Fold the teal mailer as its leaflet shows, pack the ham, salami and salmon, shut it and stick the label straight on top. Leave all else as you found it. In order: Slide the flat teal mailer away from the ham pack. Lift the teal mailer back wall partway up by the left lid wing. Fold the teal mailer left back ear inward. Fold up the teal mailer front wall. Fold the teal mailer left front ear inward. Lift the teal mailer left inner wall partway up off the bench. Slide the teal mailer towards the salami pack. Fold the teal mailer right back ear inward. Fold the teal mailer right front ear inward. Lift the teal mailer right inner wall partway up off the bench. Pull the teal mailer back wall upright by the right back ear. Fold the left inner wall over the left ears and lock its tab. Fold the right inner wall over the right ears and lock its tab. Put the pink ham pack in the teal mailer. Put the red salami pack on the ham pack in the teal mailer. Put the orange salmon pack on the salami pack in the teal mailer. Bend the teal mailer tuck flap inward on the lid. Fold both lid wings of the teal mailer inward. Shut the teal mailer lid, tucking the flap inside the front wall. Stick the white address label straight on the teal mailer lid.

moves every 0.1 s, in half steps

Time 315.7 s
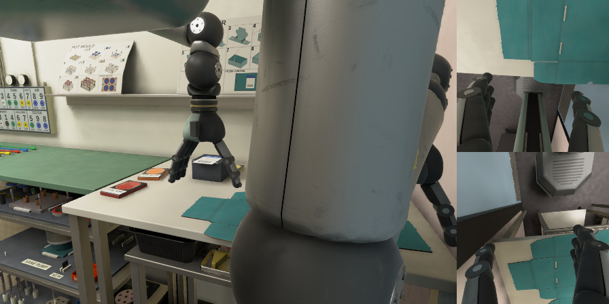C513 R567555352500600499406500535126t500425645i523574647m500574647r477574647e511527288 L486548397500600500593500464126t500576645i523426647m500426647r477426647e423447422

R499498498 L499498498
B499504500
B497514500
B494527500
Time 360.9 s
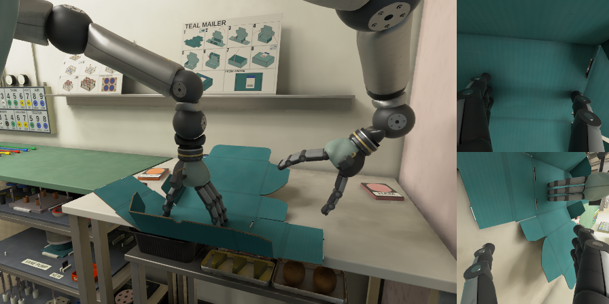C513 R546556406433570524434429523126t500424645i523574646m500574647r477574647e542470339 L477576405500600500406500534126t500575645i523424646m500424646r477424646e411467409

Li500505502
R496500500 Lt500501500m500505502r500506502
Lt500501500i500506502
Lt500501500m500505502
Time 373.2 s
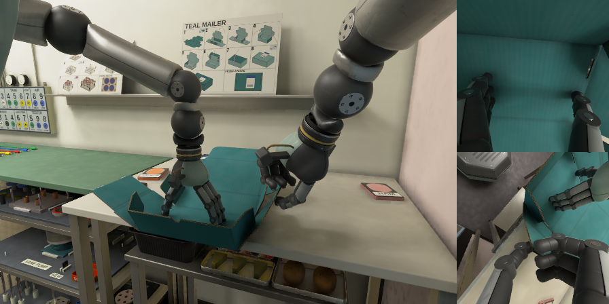C513 R522549374475586544457450575000t500498646i523511608m500511608r477511608e546459274 L476576406501600500406501534126t500576645i523426646m500426646r477426646e410467410

R422470526
R423480527t500503499
R428492524
R441500519t500503499e510518536
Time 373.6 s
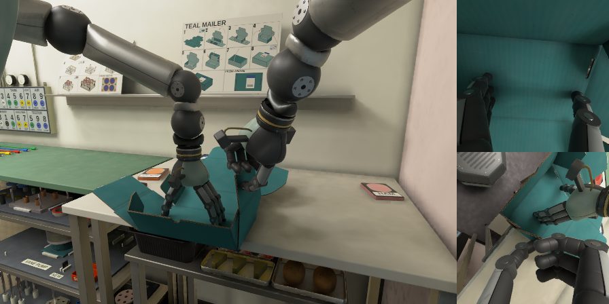C513 R506545379475586544457450575000t500500645i523511608m500511608r477511608e548463281 L476576406501600500406501534126t500576645i523426646m500426646r477426646e410467410

R491500489
R541498456t500502499
R554504435 Li500504503
R545506435498500501500
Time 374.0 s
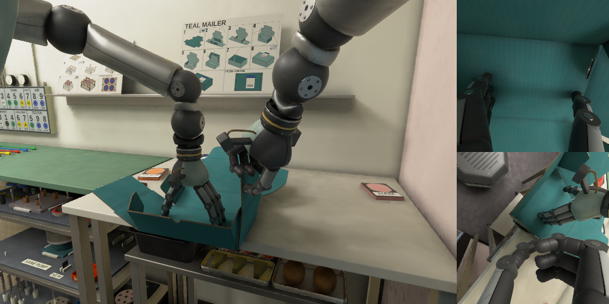C513 R511546372475586544457450575000t500502644i523511608m500511608r477511608e546458273 L476576406501600500406501534126t500576645i523426647m500426646r477426646e410467410

R529486464491508508500
R515462498483516515500t500499500 Li500505502
R514456520480520517500t500498501 Li500505501
R516460530478520518500
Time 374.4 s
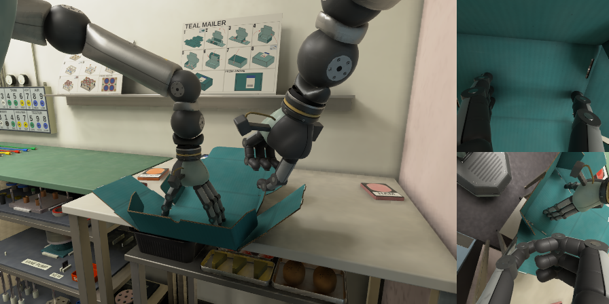C513 R516540369471588538469454583000t500501644i523511608m500511608r477511608e545456271 L476576406501600499406501534126t500576645i523426647m500426647r477426647e410467410

R518470538477522516500
R516478542479520515500
R508486528487512510500
Li500505501
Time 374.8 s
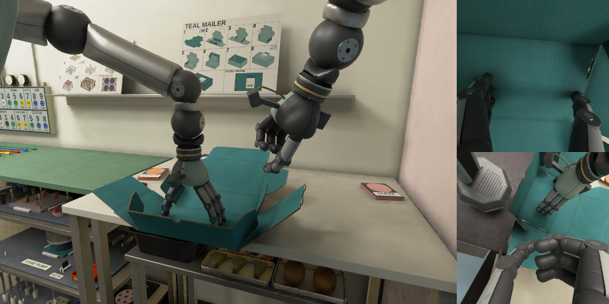C513 R519535376466589530485463592000t500500645i523511608m500511608r477511608e548461282 L476576406501600500406501534126t500576645i523426647m500426647r477426647e410467410

hold
hold
R498500501
Lr500503502
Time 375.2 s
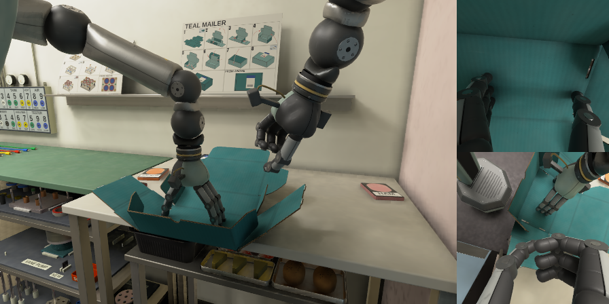C513 R519535376466589530486464592000t500500645i523511608m500511608r477511608e548461282 L476576406501600500406501534126t500576645i523426646m500426647r477426647e410467410

Rt500496502i500501504m500501504r500501505
Rt500478507i500509521m500510521r500510522 Li500505502
Rt500457508i500533537m500533537r500533537 Lm500505502
Rt500435500i500549532m500549532r500549532
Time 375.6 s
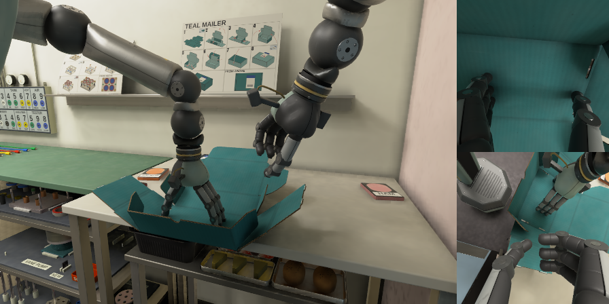C513 R519535376466589530485464592022t500483652i523523632m500522632r477523632e548461282 L476576406501600500406501534126t500576645i523426646m500426647r477426647e410467410

Rt500447496i500551515m500551515r500551515
Rt500461491 Lr500504501
Li500504503
Rm500505499
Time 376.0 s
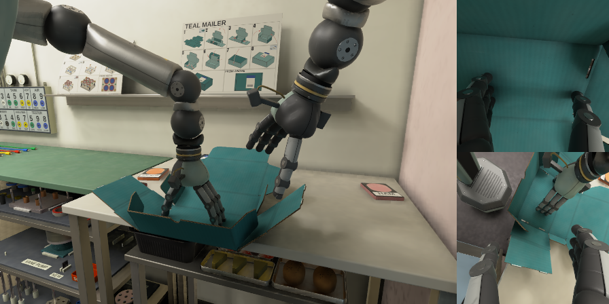C513 R519535376466589530485464592126t500429647i523572647m500572647r477573647e548461282 L476576406501600500406501534126t500576645i523426646m500426647r477426647e410467410

hold
R498502508499502510500i500501500 Li500505502
R498506524495506526500 Lm500504502r500503501
R499508538491508540500 Li500505501
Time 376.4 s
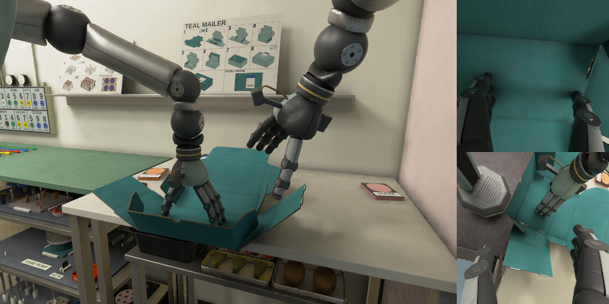C513 R519535379458586529491464593126t500425645i523574647m500574647r477573647e549463285 L476576406501600500406501534126t500576645i523426647m500426647r477426647e410467410

R499510540491508543500e508522551
R499510540492508545500
R499508540492510545500
R498512539489510544500
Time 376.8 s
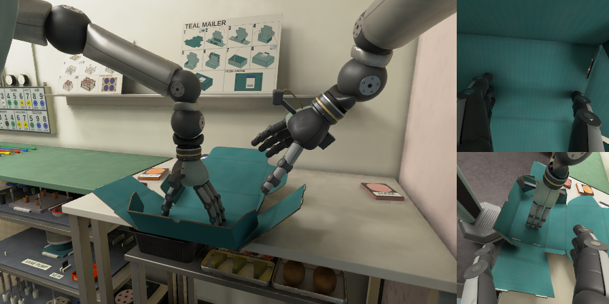C513 R519537387433569527508471595126t500425645i523574647m500574647r477573647e550468296 L476576406501600500406501534126t500576645i523426647m500426647r477426647e410467410

R498510539491508543500 Lt500495502
R498512539491508543500
R500512539491510543500
R500512539491510543500 Lm500504501
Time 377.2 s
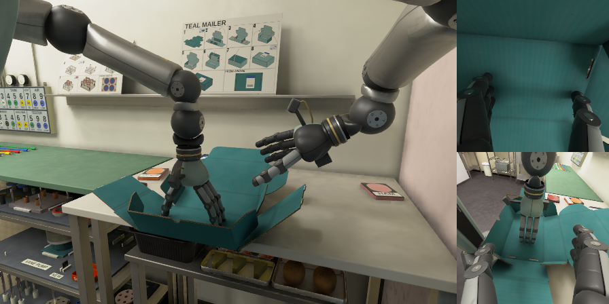C513 R519540396416546528523483596126t500425645i523574647m500574647r477573647e548477311 L476576406501600500406501534126t500576645i523426647m500426647r477426647e410467410

R498514539491510543500e481526586
R498516539491510543500e473520591
R500518535491510543500e465524593
R500522531493508532500
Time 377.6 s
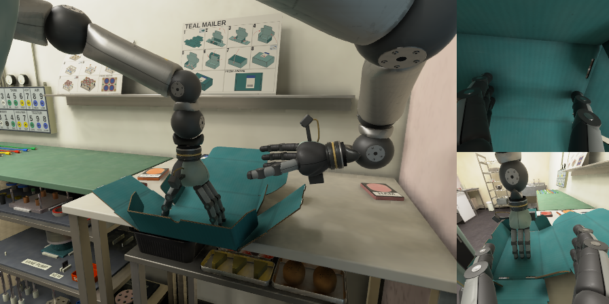C513 R519542404408522532532497595126t500425645i523574647m500574647r477573647e543482330 L476576406501600500406501534126t500576645i523426647m500426647r477426647e410467410

R499526526498502515500
R497532518
R495536515
R495540508
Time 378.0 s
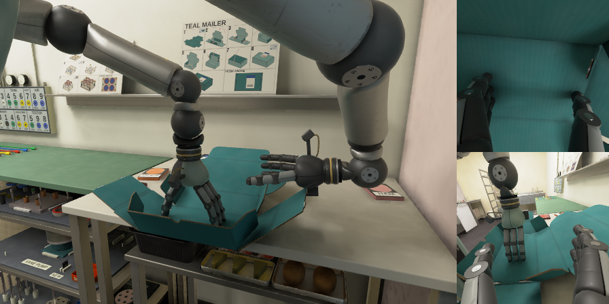C513 R519549409406512533533502594126t500425645i523574647m500574647r477573647e537487340 L476576406501600500406501534126t500576645i523426647m500426646r477426647e410467410

R495540503
R488534496499500503500
R478522483496500505500 Lt500494503
R482506471
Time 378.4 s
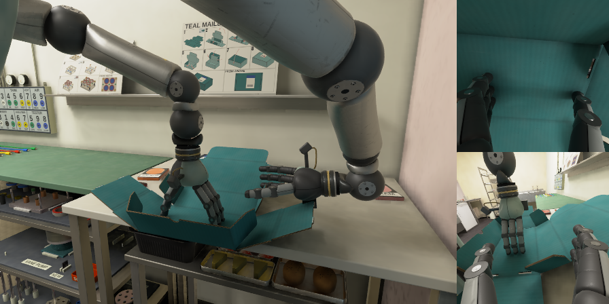C513 R518557408406513532533504594126t500425645i523574647m500574647r477573647e534491341 L475576406501600499406501533126t500577645i523427647m500427647r477427647e410467410

R489496467503502501500
R489494467506502499500
R486494469508500498500 L495516499i500503501
R485494467508500498500 Lm500502501r500502500
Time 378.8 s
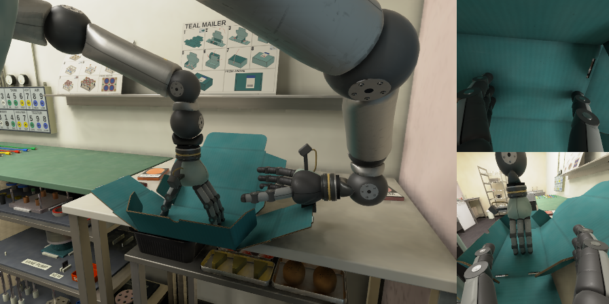C513 R516556402407513534534501594126t500425645i523574647m500574647r477577645e539490333 L476576406501600500406501533126t500576645i523427647m500427647r477427647e410467410

R485496467506500499500r500495502 Lt500493502
R486498464503500498500r500494502 Lr500501500
R486498464502500499500r500493502 Lr500501501
R485502463502500499500 Lt500493503m500502501
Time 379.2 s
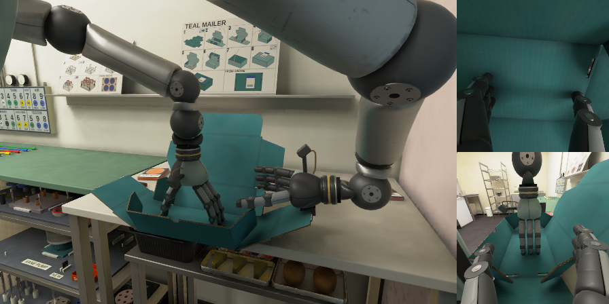C513 R513554395407512535534494594126t500424645i523574647m500574647r477577645e542492322 L475576406501600500406501533126t500576644i523426646m500426647r477426646e410467410

R483506464502498499500r500493503
R487508471503498498500e505504466 Li500503502
R492510486503500498500r500493503e502504480 Lr500501501
R492510495504500500500
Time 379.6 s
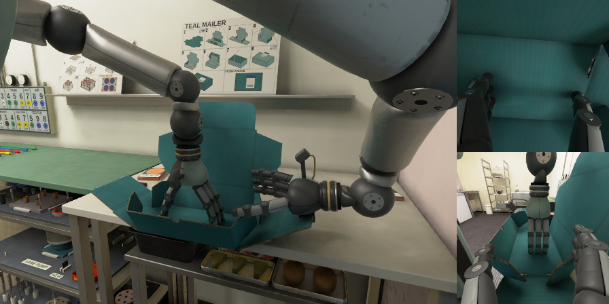C513 R511555389407512535534489594126t500424645i523574647m500574647r477575646e543493314 L475576406501600500406501533126t500576645i523426647m500426647r477426647e410467410

R493508500506500499500 Li500503501m500502501
R495508503503500498500t500504500i500496500m500496500r500495501
R499506505501500497500t500505500i500495500m500495500r500495500
R500506507t500505500m500496500 Lt500493503
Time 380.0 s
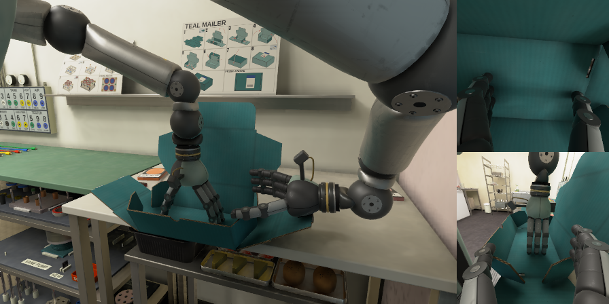C513 R511556390407512535533485593126t500427645i523570647m500570647r477572647e543493314 L475576406501600500406501533126t500576645i523426647m500426647r477426647e410467410

Rt500504500i500497499m500497499r500495500 Lr500501500
R497506502t500511503i500495501m500495501r500494502
Rt500522505i500489503m500489503r500487504
Rt500525504i500488503m500487503r500484504
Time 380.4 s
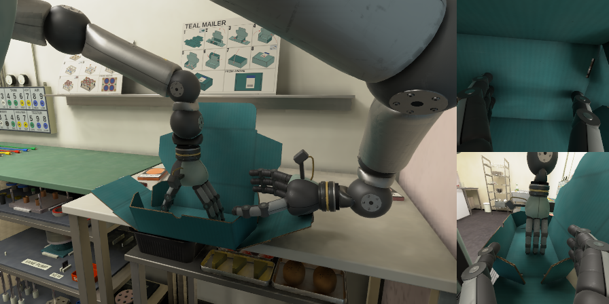C513 R511556390407512535533484593109t500437647i523564648m500564648r477569647e543493315 L475576406501600500406501533126t500576645i523426647m500426647r477426647e410467410

R497506499500500500500t500516502i500492502m500492502r500488503 Li500502501m500501501
Rt500505500i500498500m500498500r500493501
Rt500496499i500503499m500503499r500497500
Rt500491498i500505498m500505498r500499499 Lm500502500
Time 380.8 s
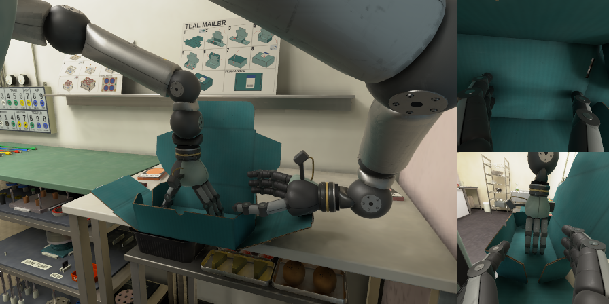C513 R511556390407512536533483593091t500449649i523558649m500557649r477563648e542493315 L475576406501600500406501533126t500576645i523426647m500426647r477426646e410467410

Rt500490498i500505498m500506498r500500499 L496498498t500495500i500505500m500504500r500504500
Rt500490498i500505499m500505499r500501500 L496472498t500492500i500508500m500508500r500508500
Rt500492498i500504499m500504499 L491436496t500491500i500510500m500510500r500510500
R492504495t500493498i500503499r500499500 L479406496t500491499i500509499m500510499r500510500e477436523
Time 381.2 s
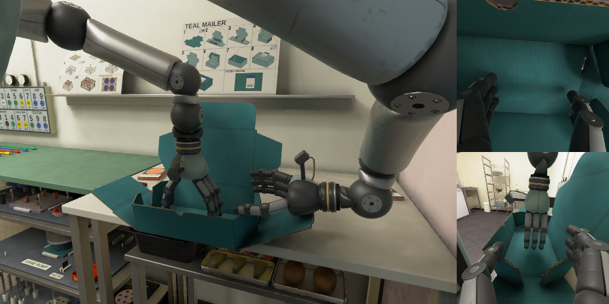C513 R512556391407512536533483593106t500440647i523563648m500563648r477567647e543493315 L475570406500600500406500534116t500568646i523434647m500434647r477434647e408463412

Ri500502499m500502499r500498500 L472394496t500492499i500510499m500510499r500510499e469430523
Rt500495499m500502500 L470396497t500493500i500510500m500510500r500510500e469432519
Ri500501500r500498501 L456410501498500497500t500494500i500510500m500510500r500510500
Rt500496499i500501500m500501500 L436424506497500490500t500493499i500511500m500511500r500511500
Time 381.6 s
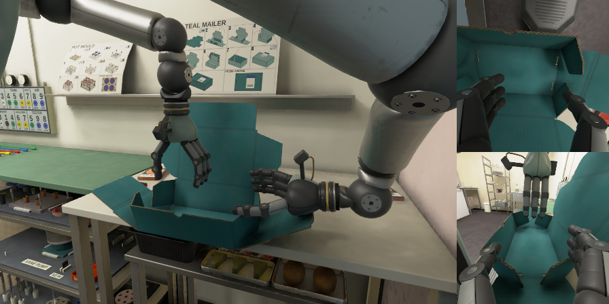C513 R511556391407512535533484593113t500435646i523565647m500566647r477569646e543493315 L468548406501600500406501534095t500559646i523447647m500447647r477447647e399448418

L414454512494500483500t500493499i500511500m500511500r500512500
L398482517490500476500t500492499i500511500m500511500r500512500
L389500518488500472500t500491500i500511500m500511500r500511500e323520548
L393506515489500469500t500491500i500510500m500510500r500505500e322526525
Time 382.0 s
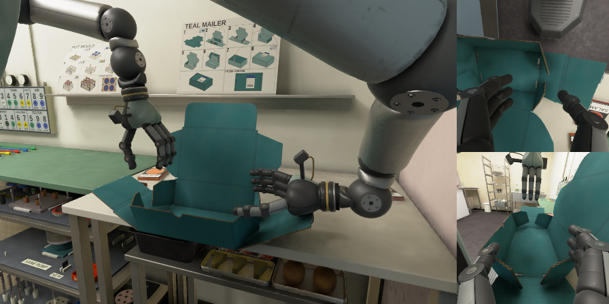C513 R511556391407512535533484593115t500434645i523566647m500566647r477570646e543493315 L448542409518598494408519533073t500551645i523460647m500460647r477461647e366447430

L392508514489500469500t500490500i500505500m500505500r500505500e312534506
L393508513490500471500t500490500i500504500m500504500r500505500e313540484
L394508514490500471500t500490500r500504500e322540460
L394508517489500469500t500495500i500504500m500504500r500503500e323536438
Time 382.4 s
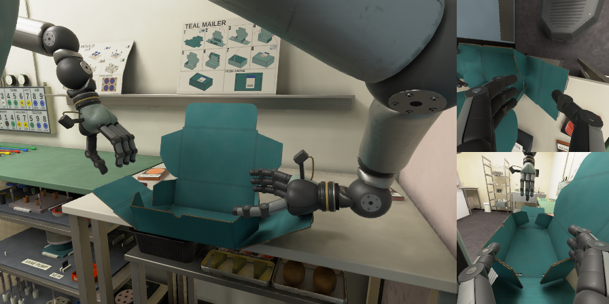C513 R511556391407512535533484593115t500434645i523566647m500566647r477570646e543493315 L425544413540591487415542530057t500540645i523466647m500466647r477466647e325455427

Ri500501500 L396512518487500471500t500484497i500510498m500510498r500509498
L398520517489500469500t500498500i500501500m500501500r500501500
L421544512489500469500t500496500i500499500m500499500r500501500
L450578507490500471500t500503501i500495501m500495501r500496501
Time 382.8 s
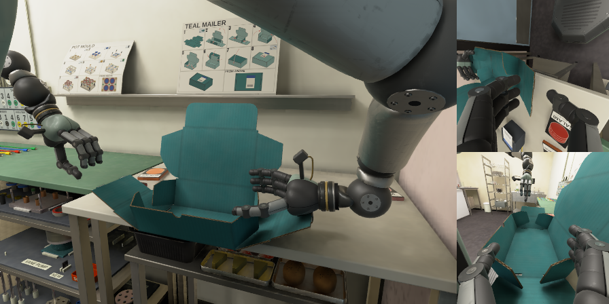C513 R511556390407512535533484593115t500433645i523567647m500566647r477570646e543493315 L405549416560577479427563526045t500533644i523470646m500470646r477470646e295463409

Rt500499500 L479600503492500479500
L500604500e527542519
L508576498
L502534496
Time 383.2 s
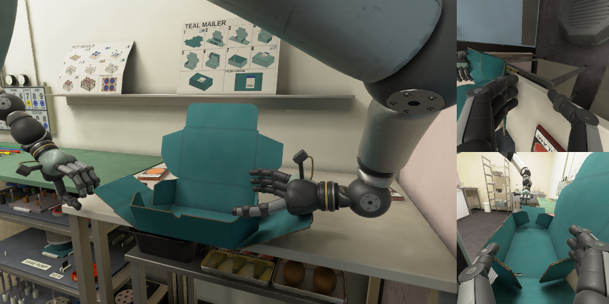C513 R511556391407512535533484593116t500432645i523567647m500566647r477570646e543493315 L404569416567571476433571523049t500534645i523467647m500467647r477467647e298472410

hold
L499496498
hold
hold
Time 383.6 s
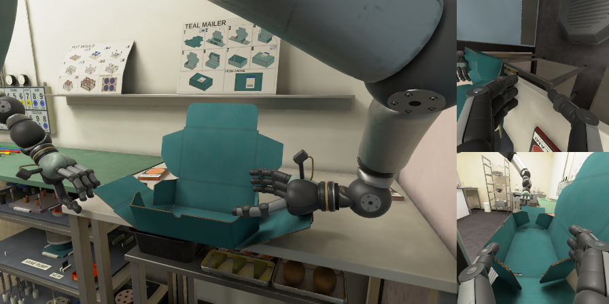C513 R511556391407512535533484593116t500433645i523567647m500566647r477570646e543493315 L403570416566571476433571523050t500534645i523467647m500467647r477467647e298472410

hold
L503498501
hold
hold
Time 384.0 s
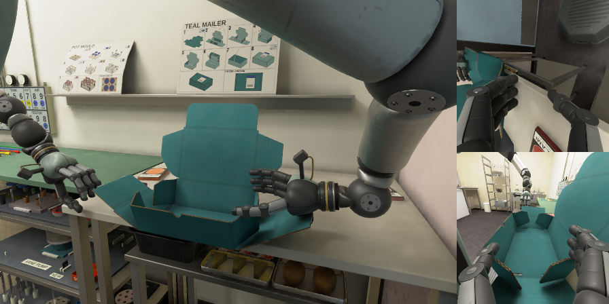C513 R511556391407512535533484593116t500433645i523567647m500566647r477570646e543493315 L404570416566571476433571523050t500534645i523467647m500467647r477467647e298472410

L502498496
L518490491502502499500
L536480486502504499500
L542464484
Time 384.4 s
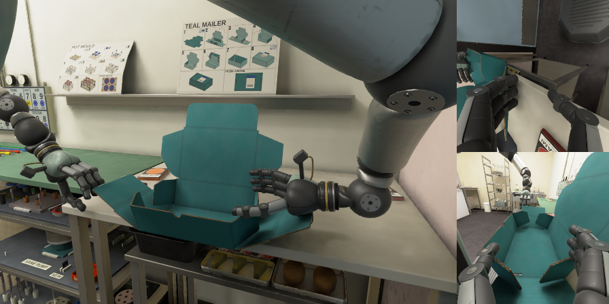C513 R511556391407512535533484593116t500433645i523567647m500566647r477570646e543493315 L407569415566571476434571524050t500534645i523467647m500467647r477467647e300472411

Rt500507500i500493500m500494500r500490501 L542450484
R496508498500502500500t500516502i500488501m500489501r500485502 L548446490
R495508499500504500500t500526501i500484501m500485501r500481502 L555452498e535484528
Rt500531500i500484502m500484501r500479503 L552464506
